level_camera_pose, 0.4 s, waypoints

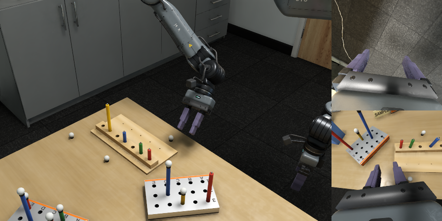R 80 742 915, -41 68 -61, -83 0 56, 36. L 465 891 838, -16 99 -5, 45 12 88, 94. Base. Camera 1594, 1 59 81, 100 -1 0
R520685479459568439417500556036 L616723459484599495545512588094 B500500500

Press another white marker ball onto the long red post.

R509701496457569442420500560036
